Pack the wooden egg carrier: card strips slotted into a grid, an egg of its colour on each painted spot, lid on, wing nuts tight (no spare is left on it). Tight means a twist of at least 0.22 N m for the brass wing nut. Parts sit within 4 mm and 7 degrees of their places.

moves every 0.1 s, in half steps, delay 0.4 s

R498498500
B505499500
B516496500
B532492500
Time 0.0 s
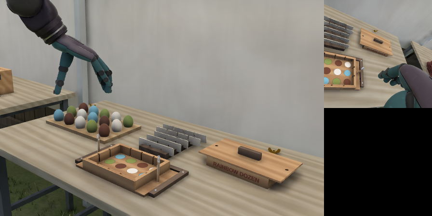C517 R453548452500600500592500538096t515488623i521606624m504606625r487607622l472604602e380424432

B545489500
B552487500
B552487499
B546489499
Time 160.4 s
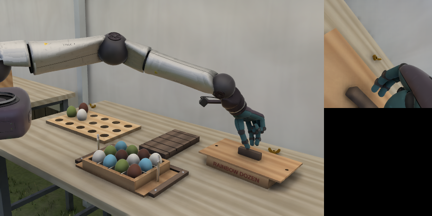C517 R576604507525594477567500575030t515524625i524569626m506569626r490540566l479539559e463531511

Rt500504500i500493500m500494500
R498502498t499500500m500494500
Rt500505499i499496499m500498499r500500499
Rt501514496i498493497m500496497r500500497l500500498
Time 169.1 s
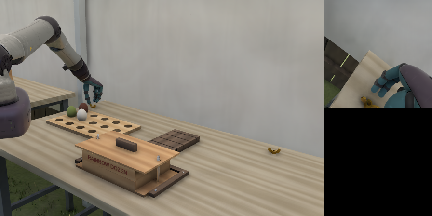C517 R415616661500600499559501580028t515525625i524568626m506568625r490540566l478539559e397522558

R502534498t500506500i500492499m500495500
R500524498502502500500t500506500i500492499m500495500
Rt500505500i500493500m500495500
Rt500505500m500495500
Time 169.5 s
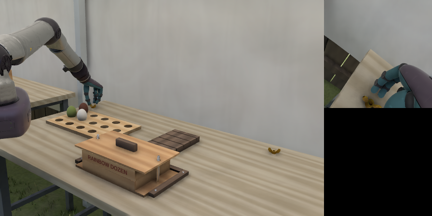C517 R415619661500600499559501580023t515528625i524565626m506566625r490540566l478539559e397524558

R499502496500500500500t501502500i499500500m500495500
Rt501503499i499499499m500499500
Rt501508498i499495499m500498499r500500499
R499496496t501512496i499492498m500497498r500500497l501500498
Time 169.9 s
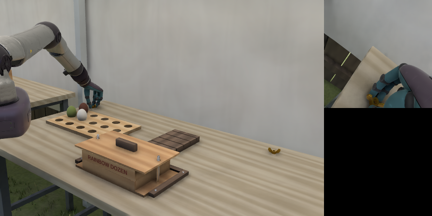C517 R415622661500600500560500580011t514533625i524557626m506560626r490540566l478539559e396527559

R501484494500498500500t502515495i499492497m500495497
R505466476500492500500r500500497l501500497
R512448446502482500500m500493497r500500497
R521444405500474500500t501508498i498495499m500494498l500500498e524366460
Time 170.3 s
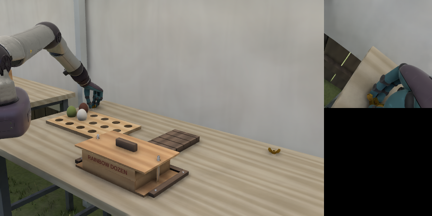C517 R415622661500600500560500580009t514533625i524556626m506558626r490540566l478539559e397527559

R530452372500470500500r500500497l500500498
R536464350500470500500t501509497m500494497l500501498
R536472342500468500500t501511497r500501497l500501498
R537474338498468500500t501513496i499494498m500494497r500501497l500501498
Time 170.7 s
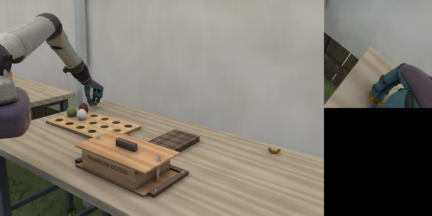C517 R416617656500600500555500584007t515535624i525555625m506559626r490540562l479540556e398520557

R537476338498468500500l500501498
R537476338498468500500m499493497r500501498l500501498e530422434
R535478338498468502500e541432429
R537476338498468502500r499501499e552438424
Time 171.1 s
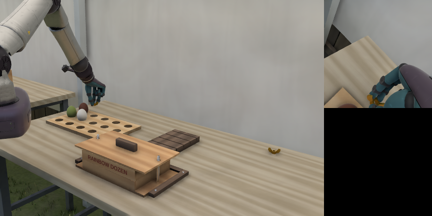C517 R423611632501600501539499592007t514535624i524554626m507559625r490541559l479541553e401496548

R537476338498468500500e552444422
R537476340498468500500
R537478340498468500500
R537478340498468500500
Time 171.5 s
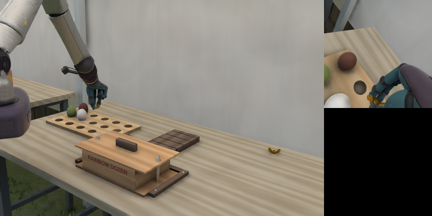C517 R429607605500600501521499598007t514535624i524554626m506559625r490542556l478542551e404482537

R537478340500468500500
R537476340500466500500
R537476340498466500500
R539476339498468500500
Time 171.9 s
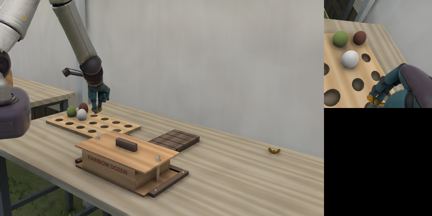C517 R436602579500600500503500600007t514535624i524554626m506559625r490542556l478542551e412473524

R540476341498468500500e525486449
R540478341498468500500e527492455
R540480343498468500500e530498460
R536488361498470500500
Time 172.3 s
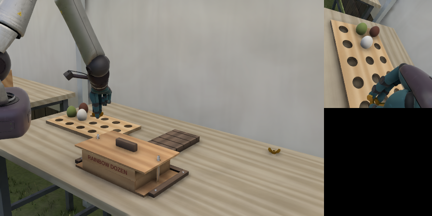C517 R442598552501600501484500599007t514535624i524554626m506559625r490542556l478542551e417467512

R528502391498474500500
R518512428498480500500
R510512463
hold
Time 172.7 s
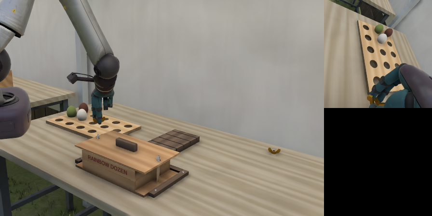C517 R448595529500600501468500595007t514535624i524554626m506559625r490542556l478542551e421465503

hold
hold
hold
hold
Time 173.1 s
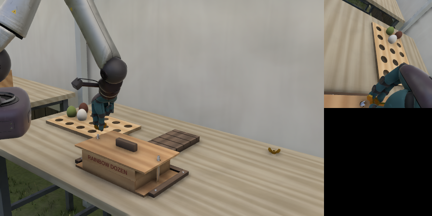C517 R451596515500600500457500590007t514535624i524554626m506559625r490542556l478542551e427467500

R492506494503500503500
R487510489506500507500
R487514487
R490514490
R493512495
R498508498
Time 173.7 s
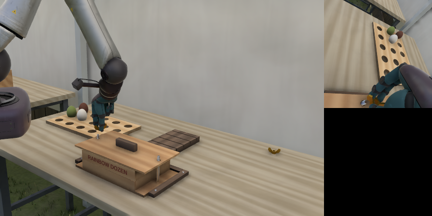C517 R451596514500600500456500590007t514535624i524554626m506559625r490542556l478542551e428467500

R500506500
R500504500
R500506498
R498508498
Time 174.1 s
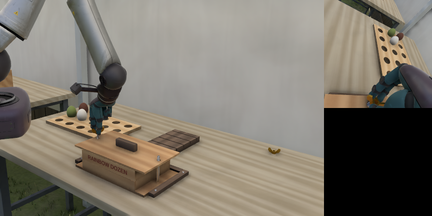C517 R449599513497600502456497590007t514535624i524554626m506559625r490542556l478542551e431469500

hold
hold
hold
hold
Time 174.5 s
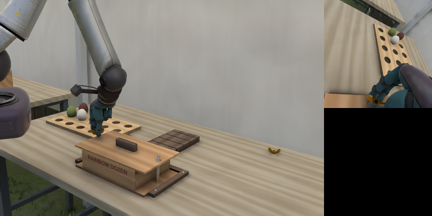C517 R450600513497600502456497590007t514535624i524554626m506559625r490542556l478542551e432470500

R500502498502500502500
R499504496503500503500
R500506498
R500504498500502502500
R500504498500516502500
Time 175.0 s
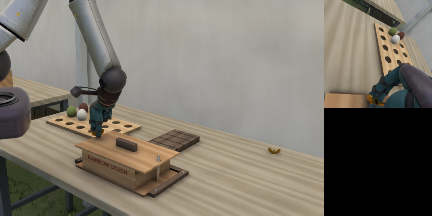C517 R449601513497600502456497590007t514535624i524554626m506559625r490542556l478542551e433470500

R500502498500532500500e497496497
R498502498500542500500
R498500498500546500500
R498500498500548500500
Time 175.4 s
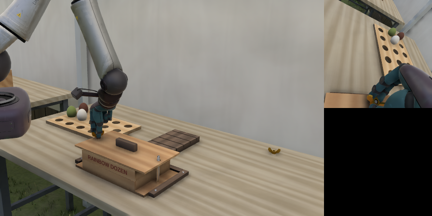C517 R449602513495600503457495590007t514535624i524554626m506559625r490542556l478542551e434471500

R500500498500546500500t503509498i499497499m500494498r500501500
R498500500500532498500t501503499i500499499m500498499
R499498504t501499500i500501500m500501500r500499500
R499496506497506497500t501497500i500503500m500503500r500499500
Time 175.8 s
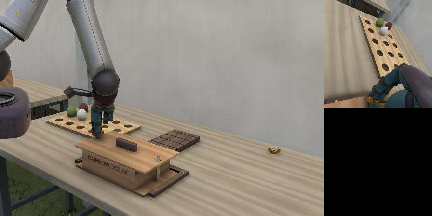C517 R449602513496600504479495598006t512535624i524553626m506559625r490542556l478542551e433470499

R500494508t501495500i500505500m500505500
R500494508495500497500t502484500i501522500m500516500r500500503l501498502
R499494506t503480499i500520500m500515500r500499504l501498505
R499494506t503485499i499517500r500499507l500499504
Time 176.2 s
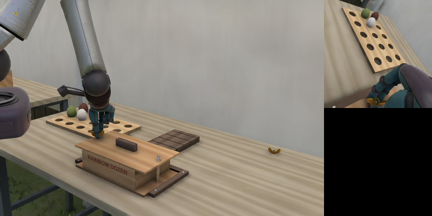C517 R449602513497600505496495600008t512534624i524553625m506560625r490542556l478542551e432469497

R499494506498500498500t501496500l500499503
R499494506497500497500t500502500r500500504l500500502
R497496505495500497500r500500502
R481496506t500502500r500500502l501500502
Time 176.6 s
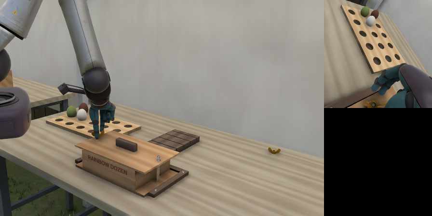C517 R450601515499600502497498600038t514519625i525571626m506573626r490541559l479540553e429467498

R467498510
R462498521l500500502
R469498534l500500502
R486500544
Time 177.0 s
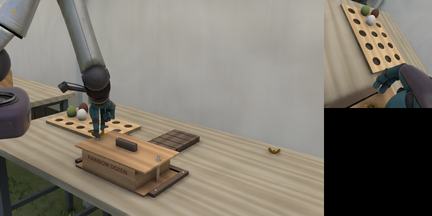C517 R449600516500600500497500600047t515515624i524577626m506577626r490540565l478540557e427466498

R503500549
R524500542t502504500
R538498530t501505500e504510519
R548498512t500506500
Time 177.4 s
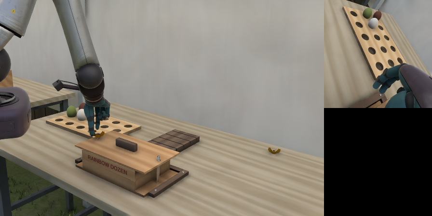C517 R445600519500600499497501600048t514514624i524577626m506577626r490540566l478539559e424465499

R550500493
R543500474t497504500
R531500458
R511500448t496499500
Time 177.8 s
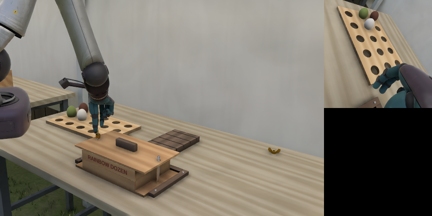C517 R448600527500600499497501600048t517515625i524577626m506577626r490540566l478539560e424465501

R494500446t496497500
R473500455t497495500
R459500466t498494500
R449500485t500493500
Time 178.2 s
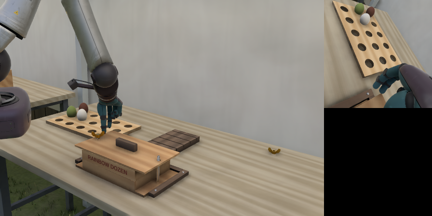C517 R455600524500600500497500600041t517521624i524577626m506577626r490540566l478539560e427467502

R449500501t502493500
R456498522
R466498539t505497500
R484500547
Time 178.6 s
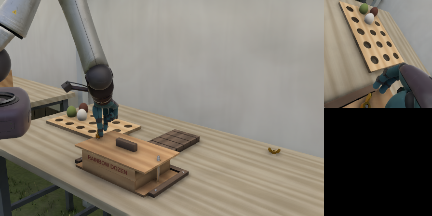C517 R451600516500600500497500600043t511520624i524577626m506577626r490540566l478539560e428466498

R503500549t506503501
R524500542t504505501
R538498530t503507500
R546498512t500508500e511512514
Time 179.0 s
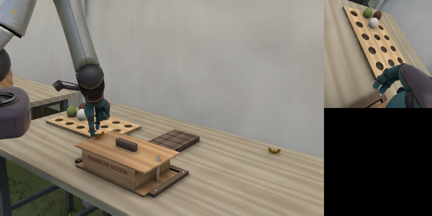C517 R444600520500600499497501600052t512511624i524577626m506577626r490540566l478539560e425465498

R548498495t498508499
R539500475
R528500461t495504500
R514500464t494501500
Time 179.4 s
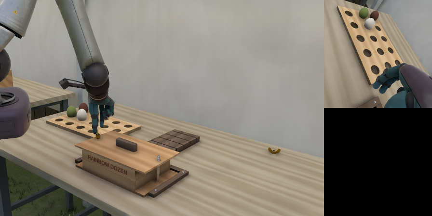C517 R448601527500600499497501600050t519512625i524577626m506577626r490540566l478539560e425466501

Rt494498500
Rt495495500
Rt497494500
Rt498493501
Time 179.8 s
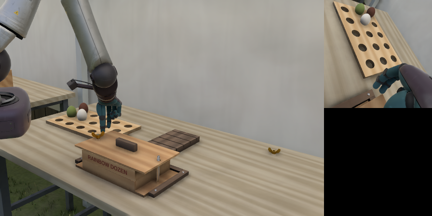C517 R454601524500600500497500600040t518522624i524577626m506577626r490540566l478539560e427467501

hold
Rt500494501
Rt501495500
Rt501495500
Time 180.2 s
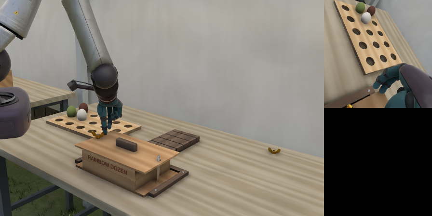C517 R455601522500600500497500600042t513520624i524577626m506577626r490540566l478539560e428467501

R498500490t501496500
R495498477t501496500
R486498464t502497500
R473500461
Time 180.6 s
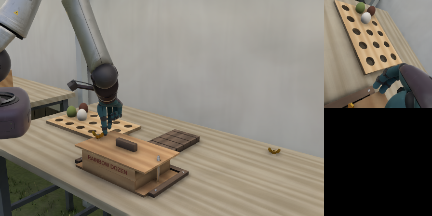C517 R455601522500600500497500600046t513517625i524577626m506577626r490540566l478539560e428467501

R458500471
R450500489t502497500
R451500509t503498500
R457500528
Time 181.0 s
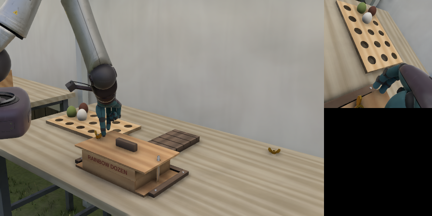C517 R454600519500600500497500600047t514516624i524577626m506577626r490540566l478539560e428467500

R472500541t504501500
R490500547t504503500
R509498547t503504500
R527498539t502506500
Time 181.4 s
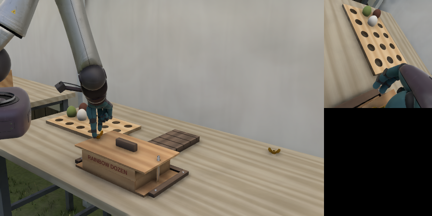C517 R446601517500600500497500600050t513513624i524577626m506577626r490540566l478539560e426466498

R539498526t500507500
R547500508t499507500e515514511
R549500489t497506500e518512506
R540500468e518510498
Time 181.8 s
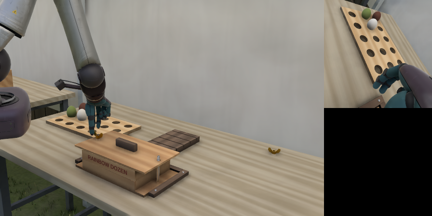C517 R445601525500600499497501600051t517511624i524577626m506577626r490540566l478539560e424465500

R529500454t495502500
R509500449t495499500
R490500449t495497500
R469500456t497495500
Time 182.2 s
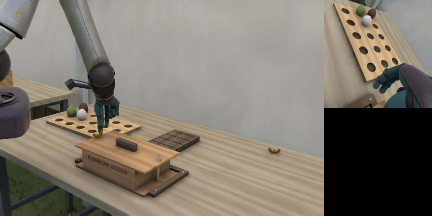C517 R452601527500600500497500600045t519518625i524577626m506577626r490540566l478539560e426467502

R458500469t499494500
R450500487t501493500
R450500507t502494500
R455498527t503495500
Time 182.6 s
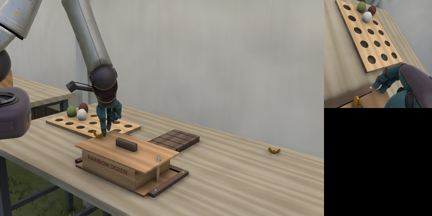C517 R454601519500600500497500600040t513522624i524577626m506577626r490540566l478539560e428468500

R468498540t504498501
R486500548t506500501
R507500548t505503501
R528500541t504506500
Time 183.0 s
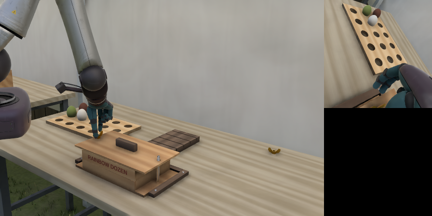C517 R447601517500600500497500600048t511515624i524577626m506577626r490540566l478539560e427466498

R539498528t502508500
R547498510t500508499
R549498489t498507499e518512506
R542500470t497505499
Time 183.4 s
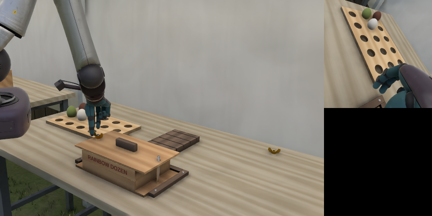C517 R445601525500600499497501600053t516510625i524577626m506577626r490540566l478539560e425465500

R529500456t496503500
R509500449t495500500
R490500449t495497500
R471500455t496495501
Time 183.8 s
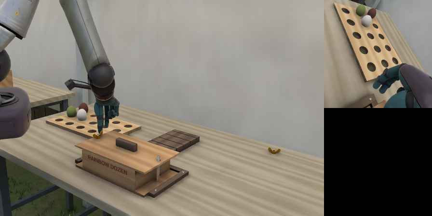C517 R453601526500600500497500600044t519519624i524577626m506577626r490540566l478539560e426467501

R460500470t498493501
R452500488t500492501
R455500502
R469500507t503494500
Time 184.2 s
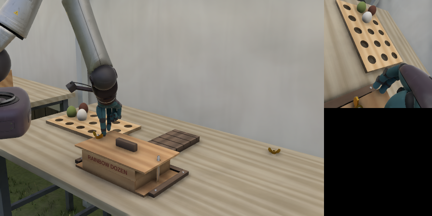C517 R454601519500600500497500600039t514523623i524577626m506577626r490540566l478539560e429468499

Rt505497500
Rt506499500
Rt506502500
Rt505503500
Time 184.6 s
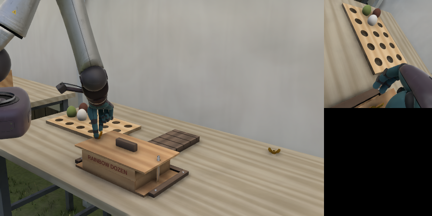C517 R447601517500600500497500600047t510515624i524577626m506577626r490540566l478539560e428466498

Rt505504500
hold
Rt504505501
hold
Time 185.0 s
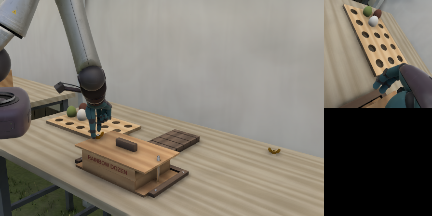C517 R446601517500600500497500600050t513512624i524577626m506577626r490540566l478539560e427466498

Rt502505500
hold
hold
hold
